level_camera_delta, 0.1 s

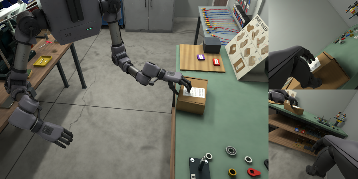R -382 787 544, 15 96 21, 94 -8 -33, 46, tips 15 17 124, 23 77 126, 5 78 125, -14 78 121, -34 78 110. L 231 740 787, 54 81 -22, -75 59 31, 58, tips 15 -10 125, 24 -83 125, 5 -83 125, -11 -40 66, -27 -37 59. Base. Camera 1660, -4 67 74, 100 5 0

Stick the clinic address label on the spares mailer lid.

R500500500500500500499t500500500i500500500m500500500r500500500l500500500 L489481511504494510499t500499500i500500500m500499500r500500500l500500500 B500500500
